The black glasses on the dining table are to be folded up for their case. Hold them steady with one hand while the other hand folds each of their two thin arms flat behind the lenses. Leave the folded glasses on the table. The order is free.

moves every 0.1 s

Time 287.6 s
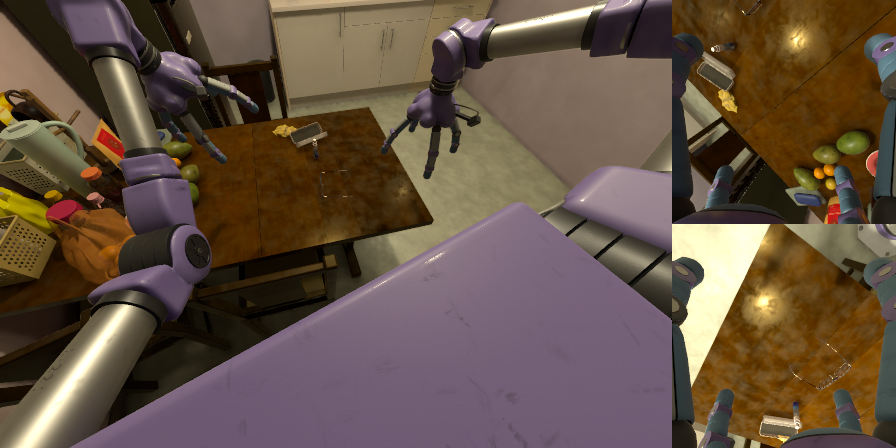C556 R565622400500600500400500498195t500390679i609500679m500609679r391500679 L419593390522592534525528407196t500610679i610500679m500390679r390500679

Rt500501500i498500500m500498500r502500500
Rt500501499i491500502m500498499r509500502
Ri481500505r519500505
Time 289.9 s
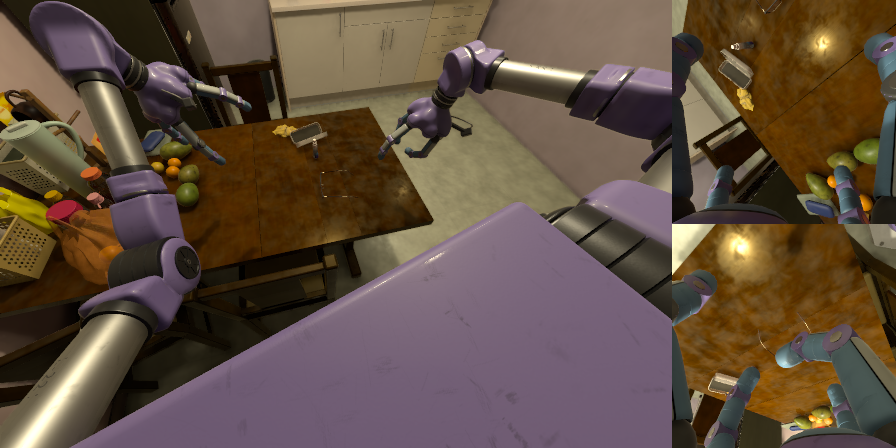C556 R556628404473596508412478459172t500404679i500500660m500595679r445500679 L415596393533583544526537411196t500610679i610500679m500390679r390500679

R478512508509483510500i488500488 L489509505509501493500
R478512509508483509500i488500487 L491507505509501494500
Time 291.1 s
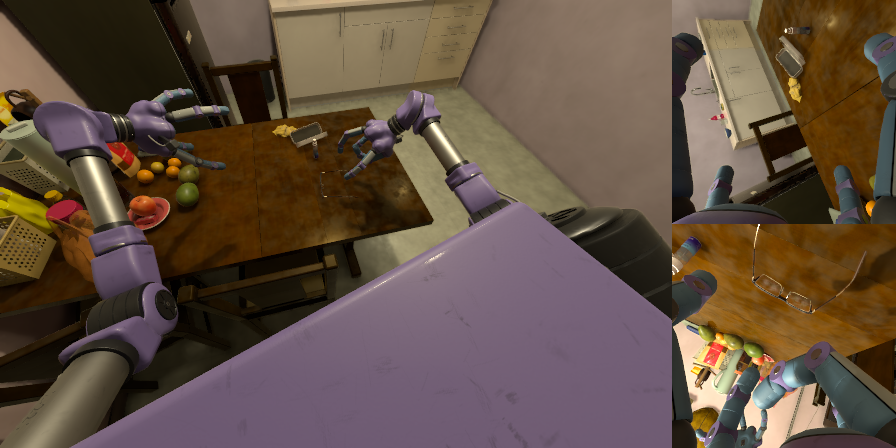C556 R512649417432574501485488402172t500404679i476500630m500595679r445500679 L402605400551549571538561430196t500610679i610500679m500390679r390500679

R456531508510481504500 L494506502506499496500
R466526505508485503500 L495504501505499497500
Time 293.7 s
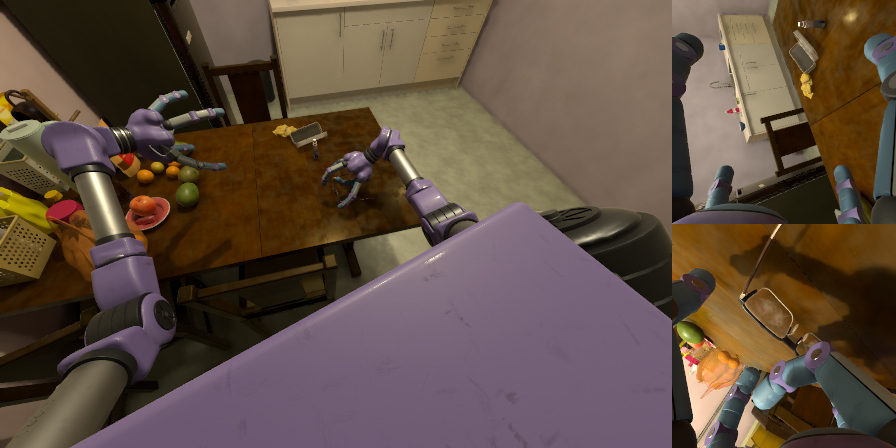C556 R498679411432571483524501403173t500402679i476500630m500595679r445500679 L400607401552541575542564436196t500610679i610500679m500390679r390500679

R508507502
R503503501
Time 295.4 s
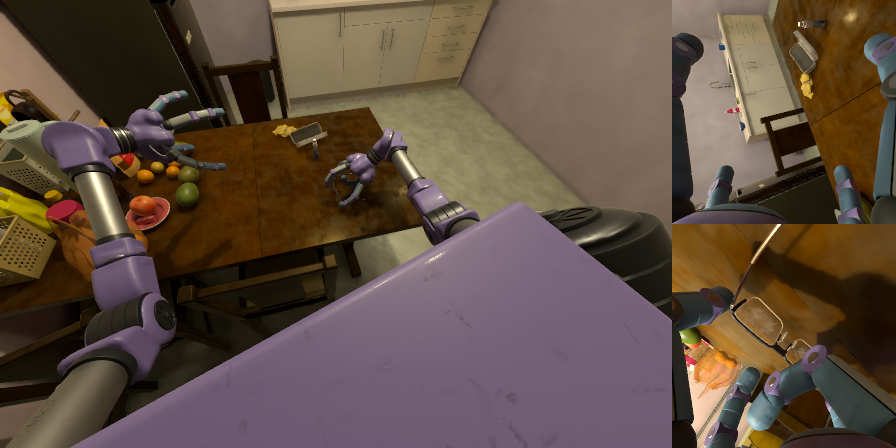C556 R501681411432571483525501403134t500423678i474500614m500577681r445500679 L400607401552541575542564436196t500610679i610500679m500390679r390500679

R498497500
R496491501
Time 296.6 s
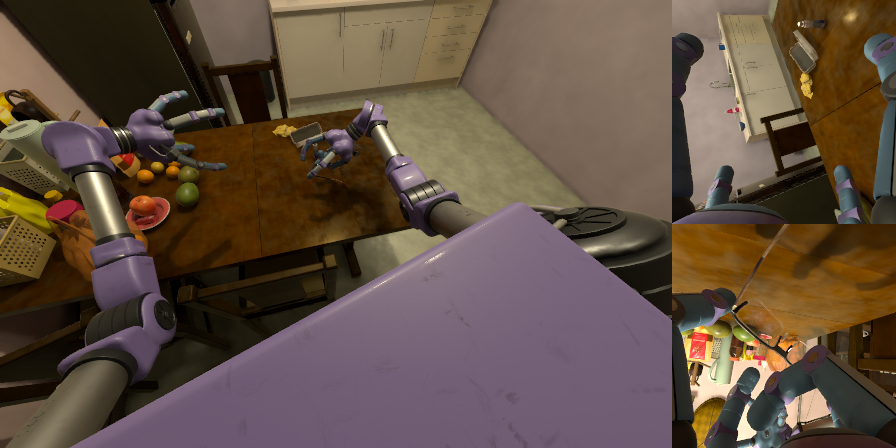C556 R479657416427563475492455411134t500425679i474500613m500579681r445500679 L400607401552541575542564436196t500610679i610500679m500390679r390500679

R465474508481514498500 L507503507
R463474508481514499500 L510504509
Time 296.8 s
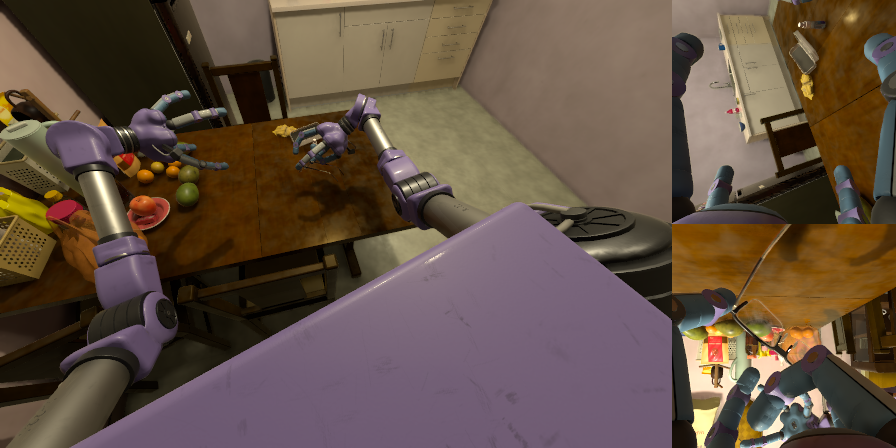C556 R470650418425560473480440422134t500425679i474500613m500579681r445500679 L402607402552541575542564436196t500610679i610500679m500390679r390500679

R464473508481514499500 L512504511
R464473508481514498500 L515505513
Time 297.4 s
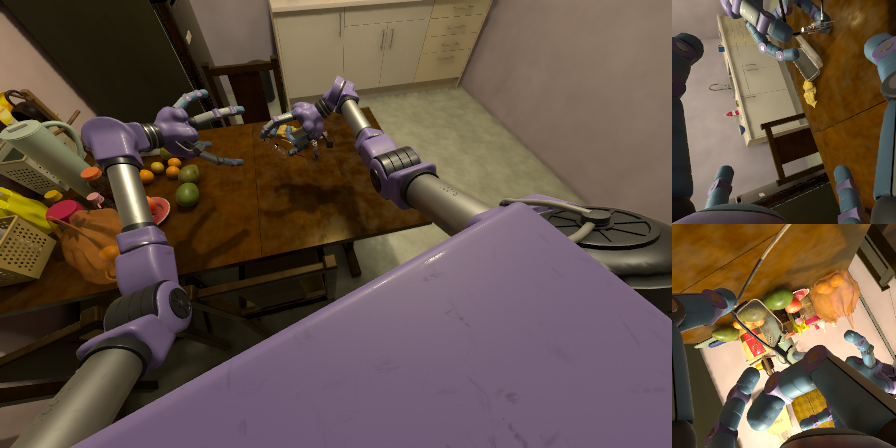C556 R447634423418551473460416463134t500425679i474500613m500579681r445500679 L411611410552541575542564436196t500610679i610500679m500390679r390500679

R473478506483513498500 L511504510
R479482506486511498500 L508503507
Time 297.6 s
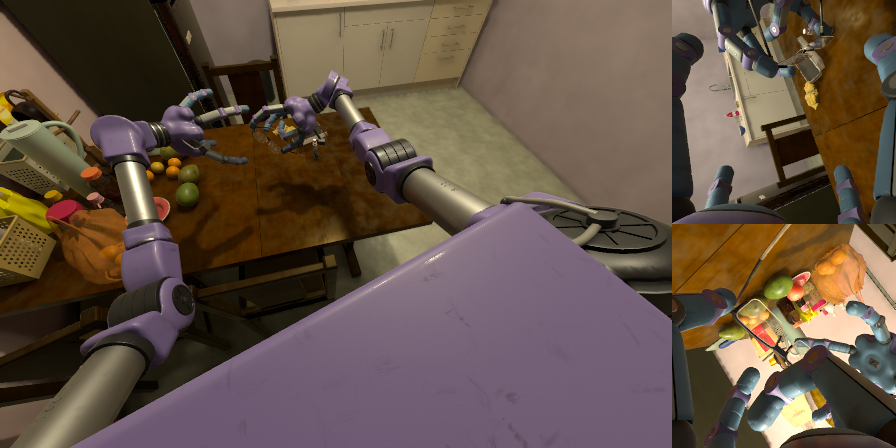C556 R441629425417549475456413478134t500425679i474500613m500579681r445500679 L413611412552541575542564436196t500610679i610500679m500390679r390500679

R487489503491507499500 L506502504
R494495502
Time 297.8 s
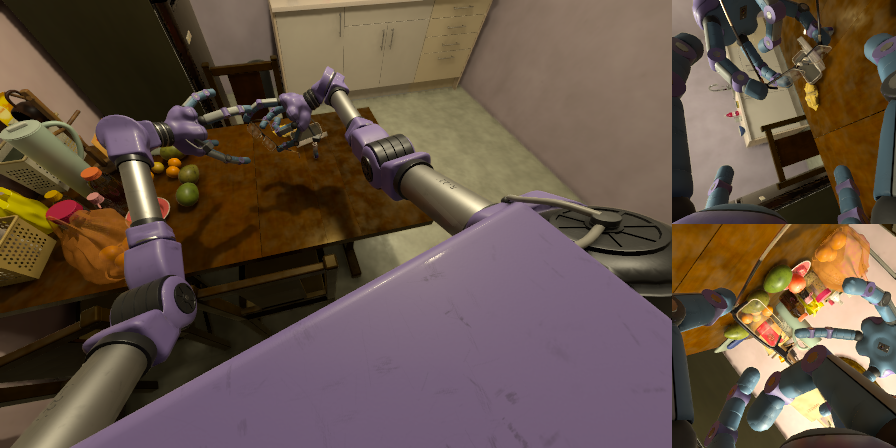C556 R438626425416548476454412486134t500425679i474500613m500579681r445500679 L414612413552541575542564436196t500610679i610500679m500390679r390500679

R499499501
R500500500500501501500
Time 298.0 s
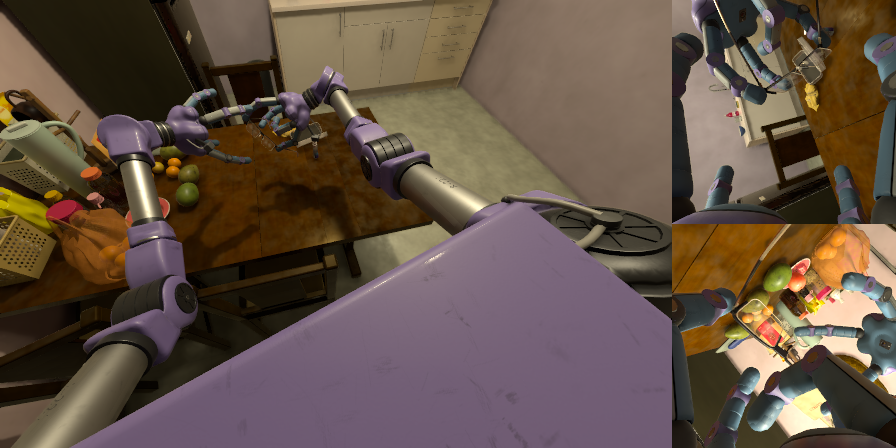C556 R437626426416548476454412488134t500425679i474500613m500579681r445500679 L415612413552541575542564436196t500610679i610500679m500390679r390500679

hold
hold
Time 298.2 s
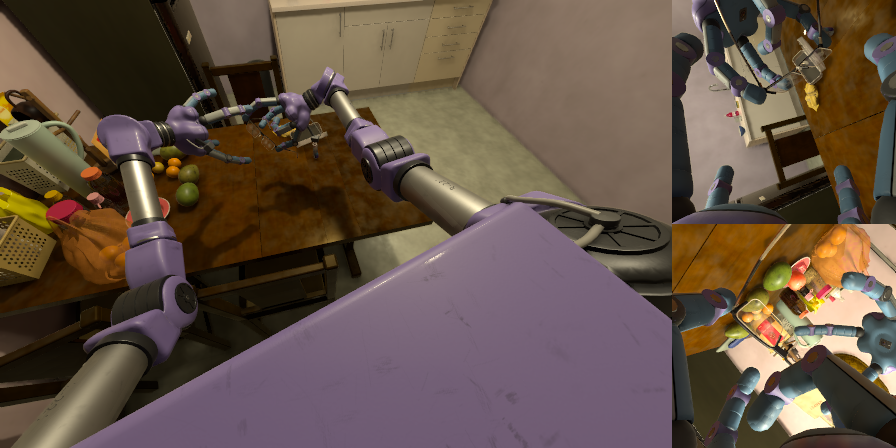C556 R437626426415547476454412489134t500425679i474500613m500579681r445500679 L415612413552541575542564436196t500610679i610500679m500390679r390500679

L501507506501499500500
L503515511
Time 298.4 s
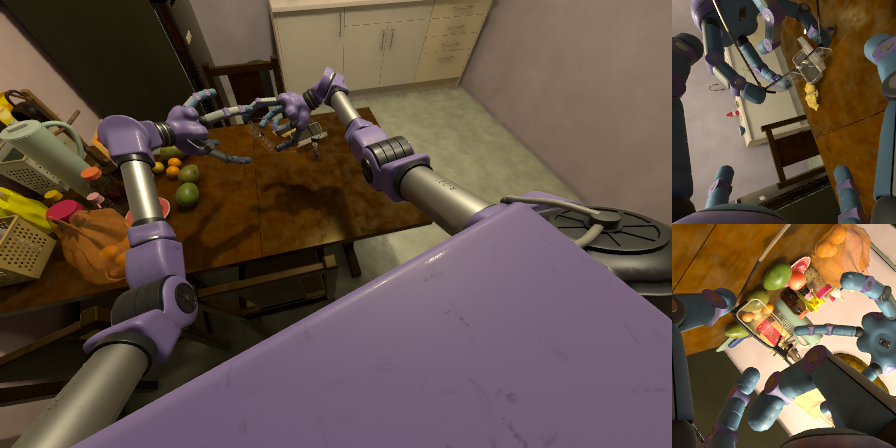C556 R437626426415547476454412489134t500425679i474500613m500579681r445500679 L415613414552541575542565436196t500610679i610500679m500390679r390500679

L507522512
L509524509
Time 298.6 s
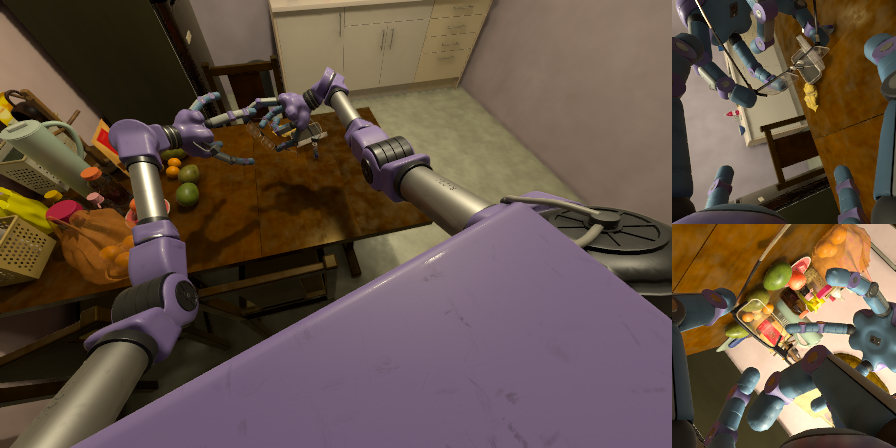C556 R437626426415547477454412489134t500425679i474500613m500579681r445500679 L416617417552540575542565437196t500610679i610500679m500390679r390500679

L507527508500499500500
L504528510
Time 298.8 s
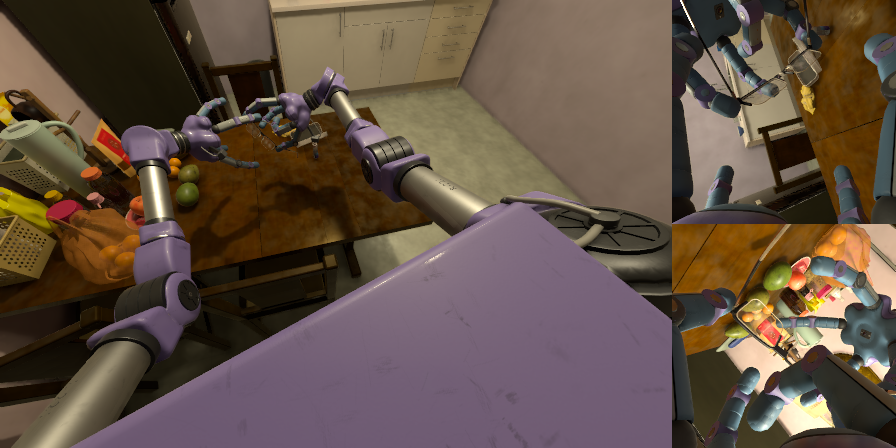C556 R437626426415547476454412489134t500425679i474500613m500579681r445500679 L418623419552540576542565437196t500610679i610500679m500390679r390500679

L501528511
L500526511
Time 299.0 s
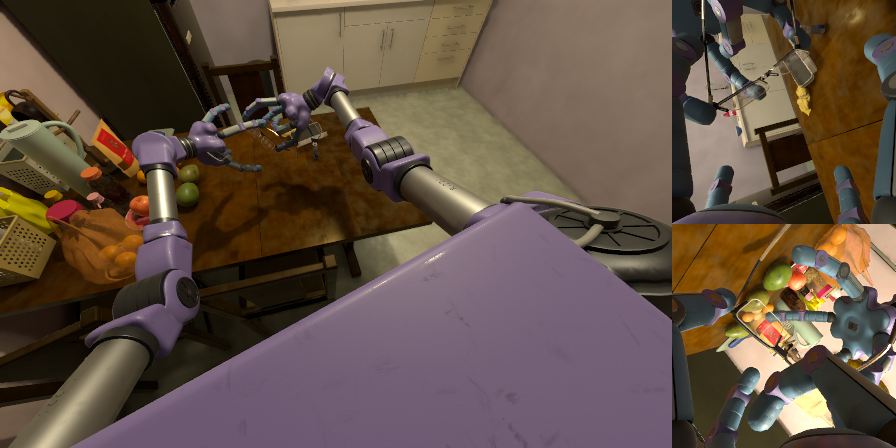C556 R437626426415547477454412489134t500425679i474500613m500579681r445500679 L418629421551540576542565437196t500610679i610500679m500390679r390500679

L499524511
L498522509
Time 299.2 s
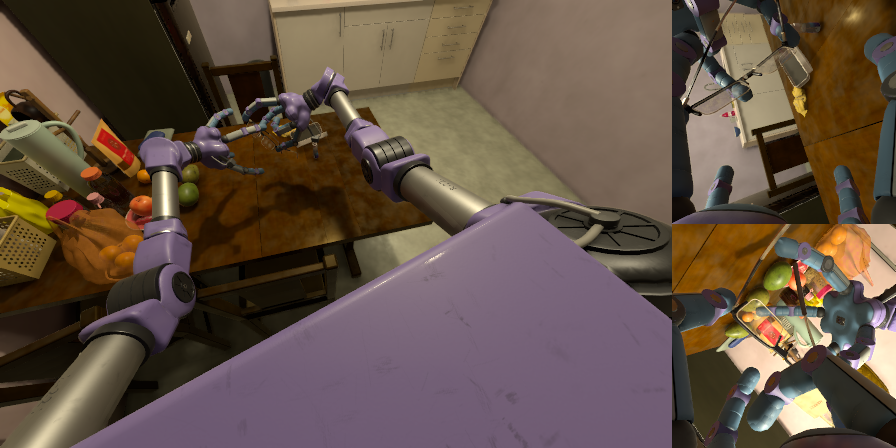C556 R437626426415547477454412489134t500425679i474500613m500579681r445500679 L418634423552540576542565437196t500610679i610500679m500390679r390500679

L500519503
L503517496
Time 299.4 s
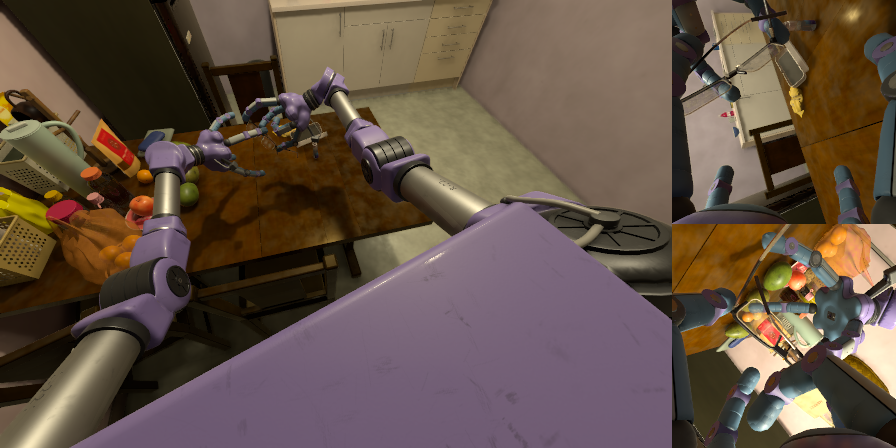C556 R437626426415547477454412489134t500425679i474500613m500579681r445500679 L418637424551540576542565437196t500610679i610500679m500390679r390500679

L507517489
L510519485
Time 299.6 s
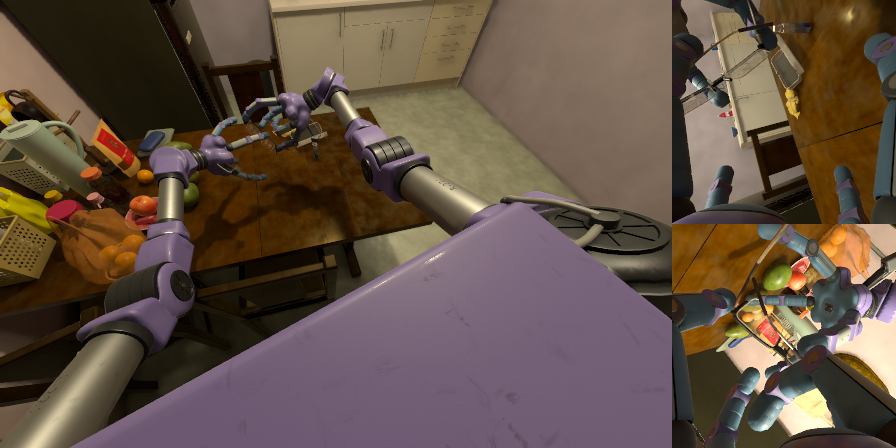C556 R437626426415547476454412489134t500425679i474500613m500579681r445500679 L419642422551540576542565437196t500610679i610500679m500390679r390500679

L516522483
L520525485
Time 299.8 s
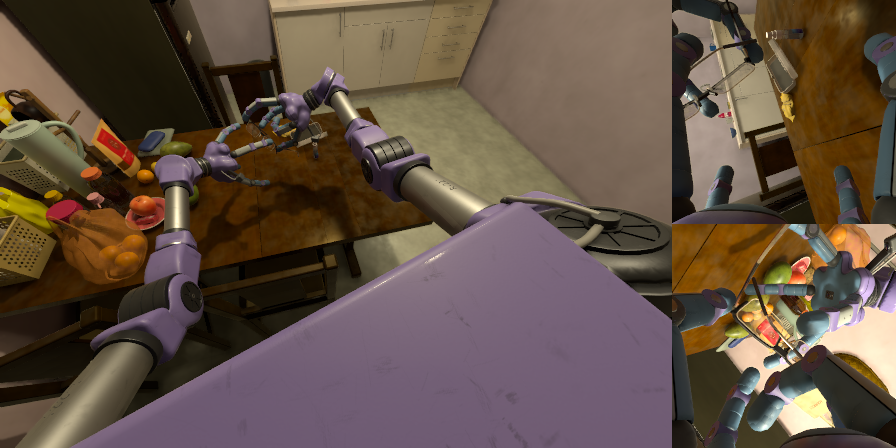C556 R437626426415547476454412489134t500425679i474500613m500579681r445500679 L422646419551540576542565437196t500610679i610500679m500390679r390500679

L524527489
L525528494
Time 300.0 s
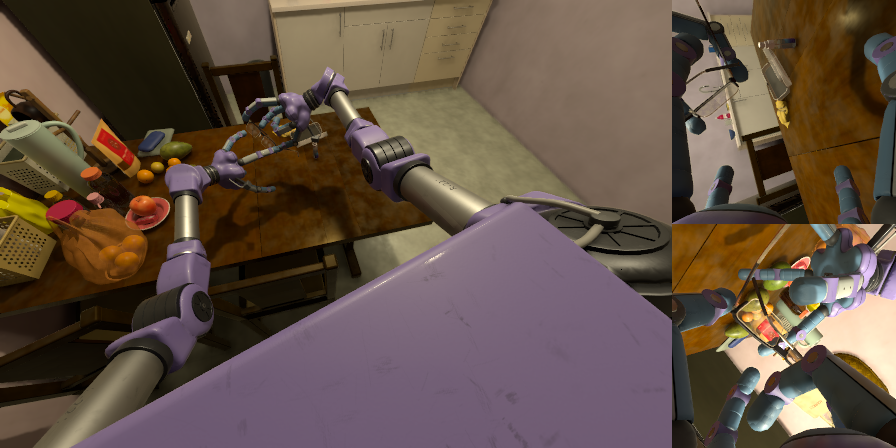C556 R437626426415547476454412489134t500425679i474500613m500579681r445500679 L426650417551540576542565437196t500610679i610500679m500390679r390500679

L525525503
L523519512
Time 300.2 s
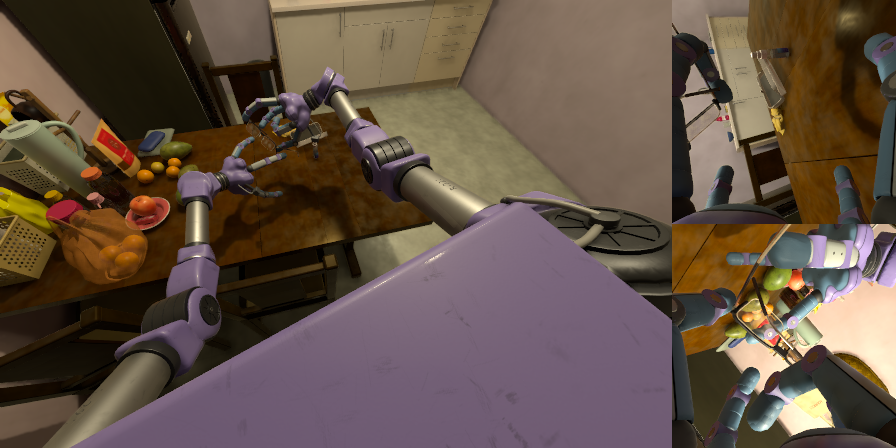C556 R437626426415547476454412489134t500425679i474500613m500579681r445500679 L431656416551540576542565437196t500610679i610500679m500390679r390500679

L515505517
L507493516
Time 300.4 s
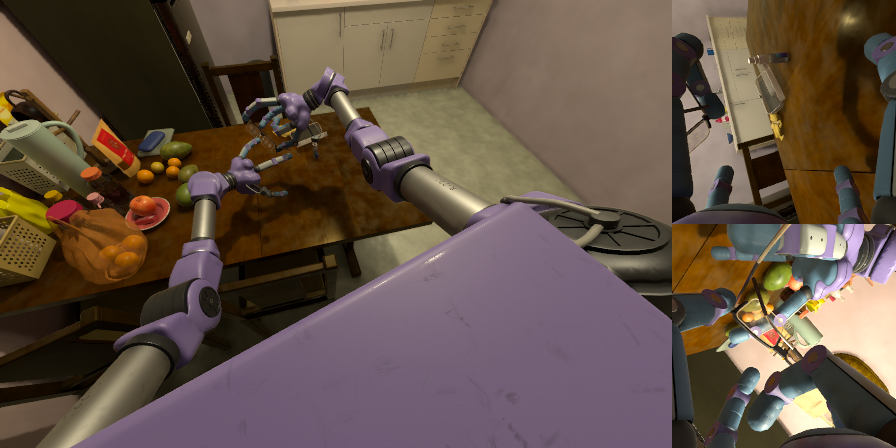C556 R437626426415547476454412489134t500425679i474500613m500579681r445500679 L436659420551540576543565437196t500610679i610500679m500390679r390500679

L495483510
L486479504
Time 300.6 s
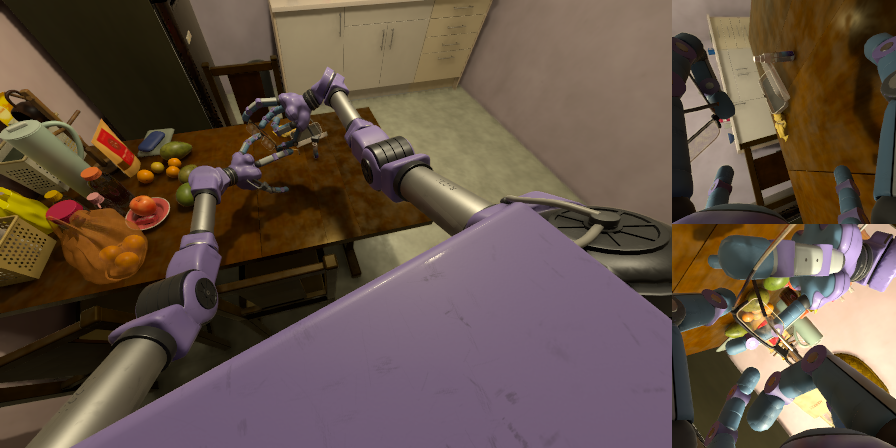C556 R437626426415547476454412489134t500425679i474500613m500579681r445500679 L436656422551540576543565437196t500610679i610500679m500390679r390500679

L480478502
L478479504
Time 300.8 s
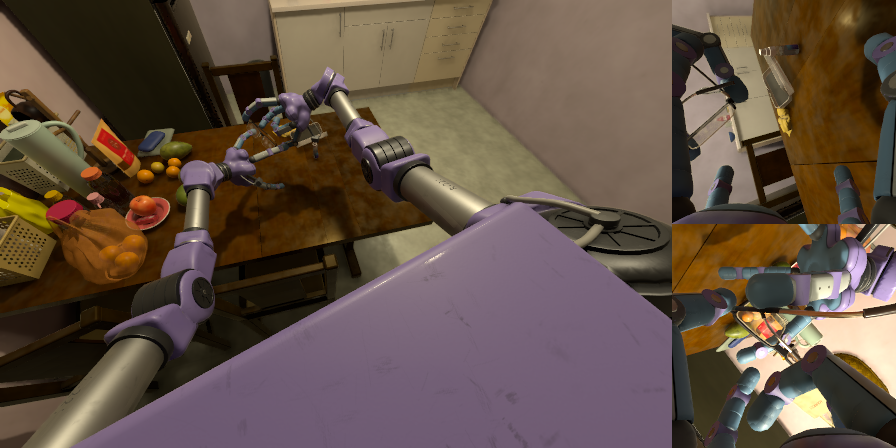C556 R437626426415547476454412489134t500425679i474500613m500579681r445500679 L432651423551540576543565437196t500610679i610500679m500390679r390500679

L477480504
L478482503
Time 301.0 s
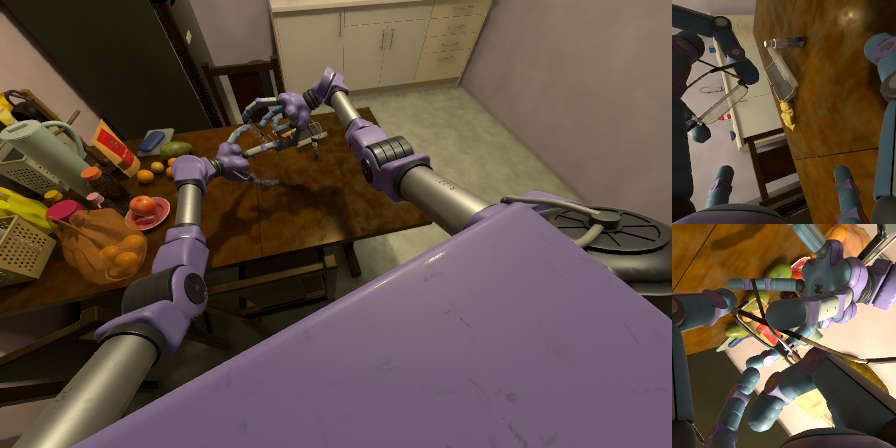C556 R437626426415547476454412489134t500425679i474500613m500579681r445500679 L427648423551541576542565437196t500610679i610504679m500390679r390500679

Rt500496501 L480483503i500496500
R500500500t500494501 L484487503
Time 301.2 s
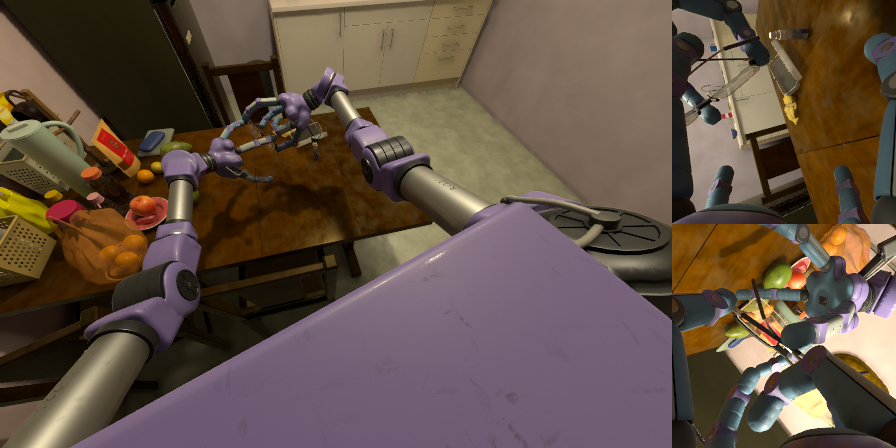C556 R437626426415547476454412489135t500424679i474500613m500578681r445500679 L423644424551540576542565437196t500610679i610500679m500390679r390500679

Rt500493501 L487492502
Rt500501500 L491495502
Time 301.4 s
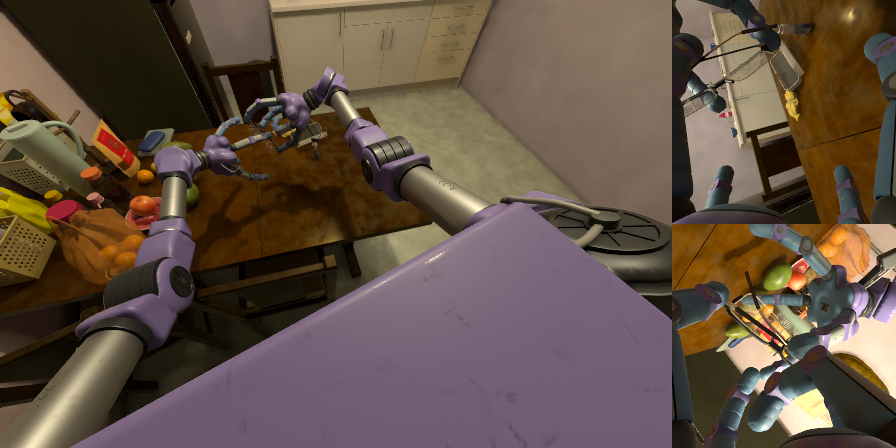C556 R437626426415547476454412489136t500415679i474500613m500571681r445500679 L420642425551540576542565437196t500610679i610500679m500390679r390500679

Rt500509499 L496499502
Rt500516498m500491499 L498499501
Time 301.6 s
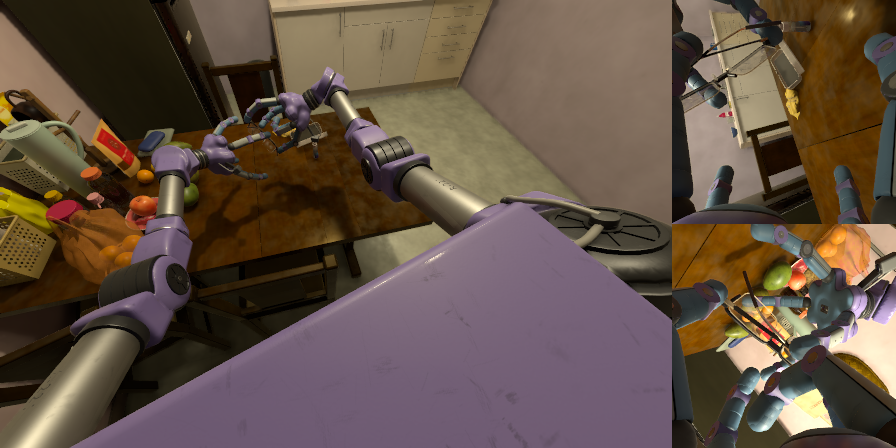C556 R437626426415547476454412489135t500415679i474500613m499570681r445500679 L419641425551540576542565437196t500610679i611501678m500390679r390500679

hold
Rt500507501 Li498499501
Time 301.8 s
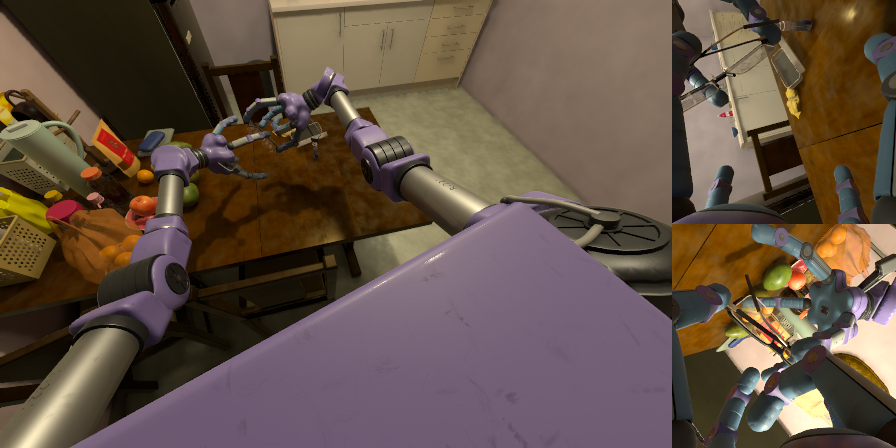C556 R437626426415547476454412489135t500420678i474500613m499574681r445500679 L419641425551540576542565437196t500610679i612500678m500390679r390500679

Rt500509501
Rt500511502 L502498495i497499501
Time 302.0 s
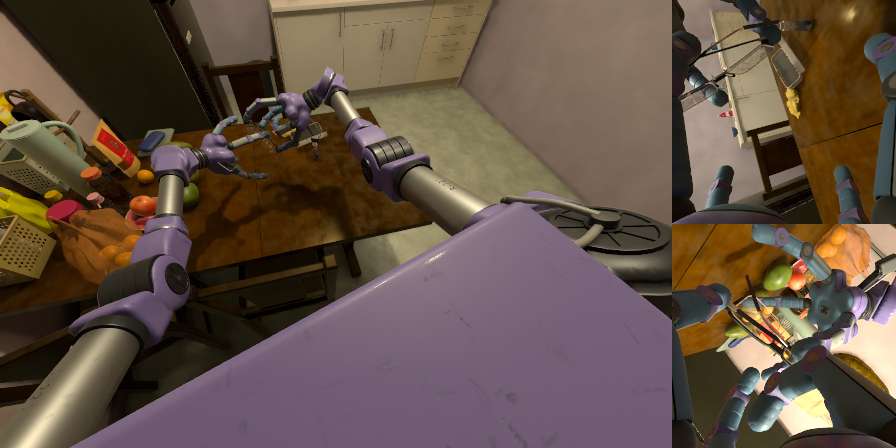C556 R437626426415547476454412489135t500419679i474500613m499574681r445500679 L419641425551540576542565437196t500610679i612500678m500390679r390500679

Rt500516502 L504493486i497499501
R504503499502498500500t500518501 L502488476
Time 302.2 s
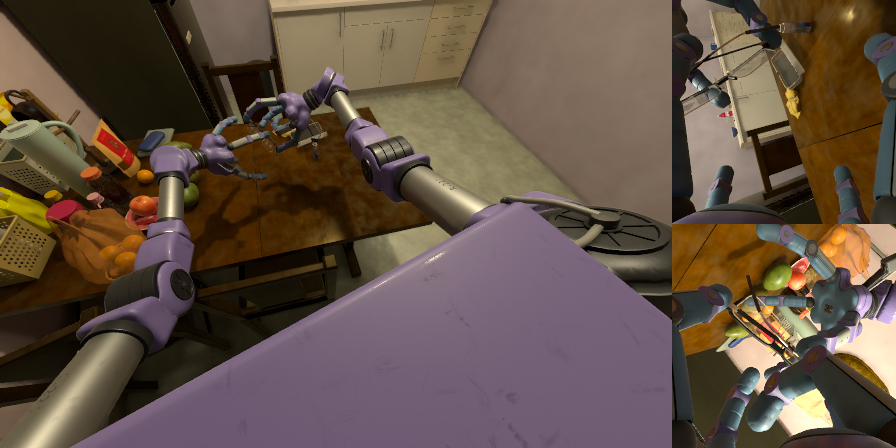C556 R438626426415547476454412489135t500421680i474500613m499575681r445500679 L419640422551540576542565437196t500610679i610500679m500390679r390500679

R509508498506495500500t500519499 L496485468
R517514497511492501500 L489485465i500501500
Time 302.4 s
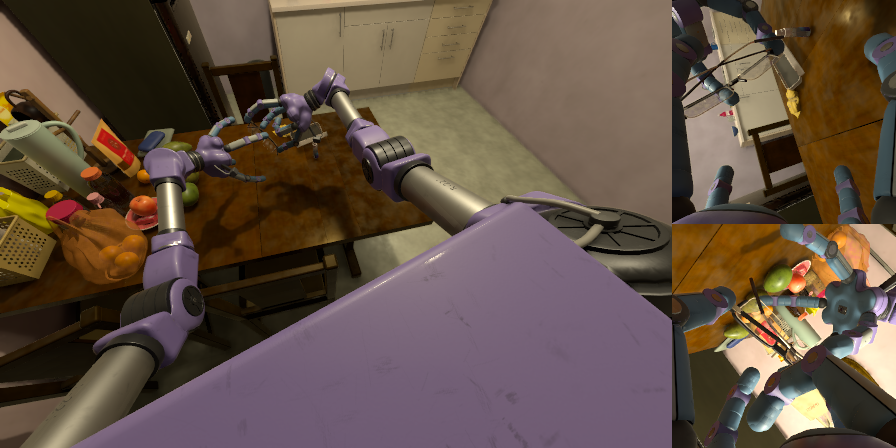C556 R439627425416548476455412484134t500424680i474500613m500578681r445500679 L419637416551541576543565437196t500610679i609499679m500390679r390500679

R524519495516489501500 L484486466i501501500
R529523493518487501500 L481487470
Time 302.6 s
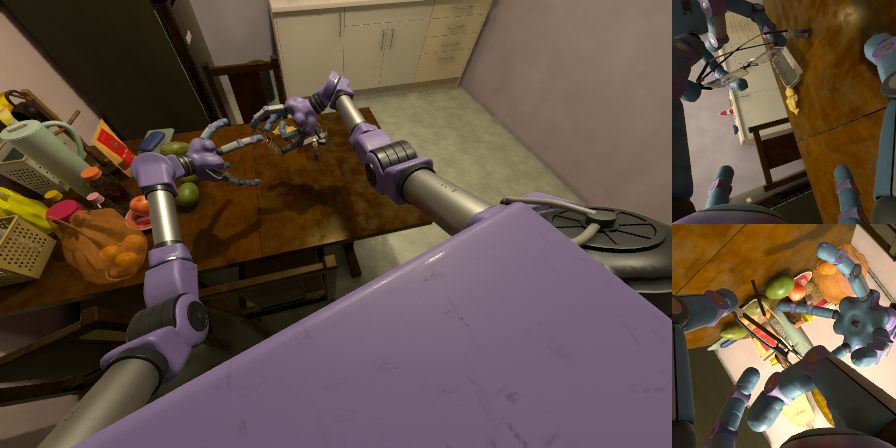C556 R444631424417550475457414471134t500426680i474500613m500580681r445500679 L416634409550541576543565437196t500610679i609500679m500390679r390500679

R532524493519486501500 L481489474
R533525493518486502500 L486493481
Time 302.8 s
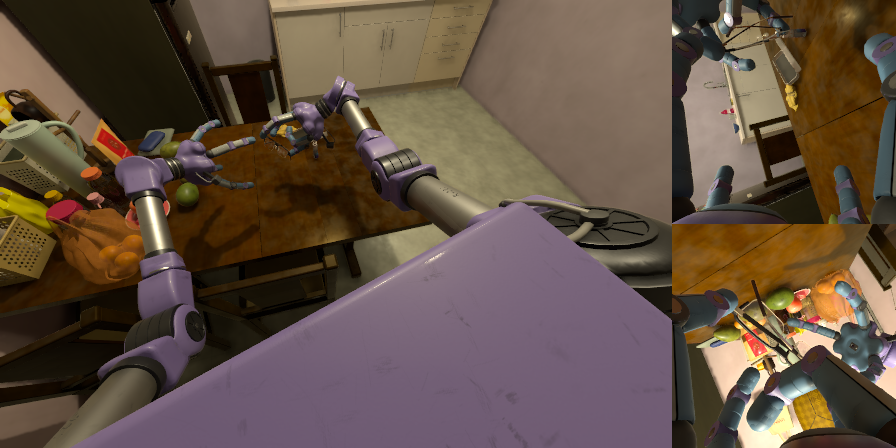C556 R451636423419553474461419455134t500426680i474500613m500580681r445500679 L412631403550541576543565437196t500610679i610500679m500390679r390500679

R534525492518486502500 L493497491
R535526492519486502500
